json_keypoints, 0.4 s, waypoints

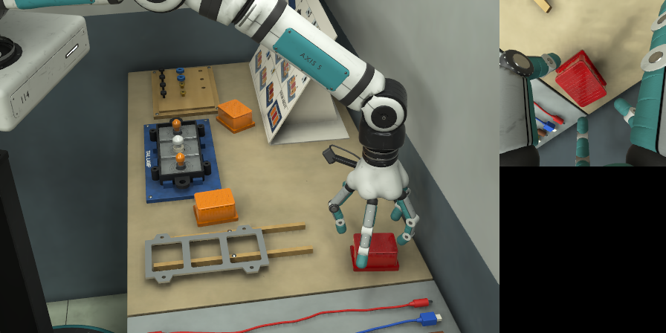R 762 37 76, 0 0 -100, 97 23 0, 96, tips 0 -56 146, 111 -36 131, 33 45 146, -33 45 147, -111 -36 131. Base. Camera 802 -985 901, -21 80 -57, 97 23 -3
{"arm": {"points": [762.8, 36.4, 196.0, 706.0, 23.1, 76.2, 818.9, 49.9, 75.8], "thumb": [0.0, -56.1, 146.5], "index": [110.9, -35.8, 131.0], "middle": [33.0, 45.2, 146.4], "ring": [-33.0, 45.3, 146.5], "little": [-111.4, -36.1, 130.6]}, "base": [0.0, 0.0, 0.000]}

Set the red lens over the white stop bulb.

{"arm": {"points": [770.1, 32.8, 188.4, 714.4, 19.3, 68.2, 827.1, 46.1, 68.7], "thumb": [0.0, -56.1, 146.4], "index": [113.8, -37.0, 128.0], "middle": [32.8, 44.8, 146.9], "ring": [-32.8, 45.8, 147.0], "little": [-113.7, -37.0, 128.2]}}
